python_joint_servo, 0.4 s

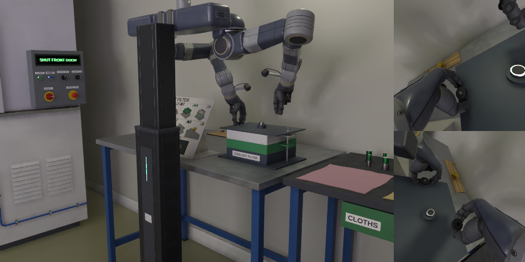R joints 85 97 -111 119 103 -34 -27, 373 -243 1078, 0 0 -100, 65 76 0, 23, tips 15 25 125, 24 64 126, 6 64 125, -10 43 56, -22 42 51. L joints -15 88 -117 107 57 -93 143, 316 -52 1016, -1 0 -100, -97 -24 1, 45, tips 15 -17 124, 23 -77 125, 6 -77 125, -10 -40 66, -22 -39 59. Torso joints 731. Base. Camera -962 -1181 1270, 66 73 -17, 74 -67 -1
right.servo_j([1.486, 1.694, -1.934, 2.079, 1.800, -0.589, -0.470])
right.gripper.move(0.023)
right.move_thumb(0.015, 0.025, 0.125)
right.move_index(0.024, 0.064, 0.126)
right.move_middle(0.006, 0.064, 0.125)
right.move_ring(-0.010, 0.043, 0.056)
right.move_little(-0.022, 0.042, 0.051)
left.servo_j([-0.265, 1.539, -2.047, 1.864, 0.989, -1.632, 2.504])
left.gripper.move(0.045)
left.move_thumb(0.015, -0.017, 0.124)
left.move_index(0.023, -0.077, 0.125)
left.move_middle(0.006, -0.077, 0.125)
left.move_ring(-0.010, -0.040, 0.066)
left.move_little(-0.022, -0.039, 0.059)
torso.move(0.731)
base.move(0.000, 0.000, 0.000)

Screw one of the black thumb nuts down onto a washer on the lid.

right.servo_j([1.484, 1.697, -1.932, 2.081, 1.800, -0.590, -0.467])
right.gripper.move(0.008)
right.move_thumb(0.017, 0.041, 0.121)
right.move_index(0.022, 0.053, 0.123)
right.move_middle(0.006, 0.061, 0.124)
right.move_ring(-0.011, 0.042, 0.056)
right.move_little(-0.021, 0.042, 0.052)
left.servo_j([-0.325, 1.510, -1.997, 1.745, 1.137, -1.738, 2.686])
left.move_index(0.023, -0.076, 0.125)
left.move_little(-0.021, -0.039, 0.059)
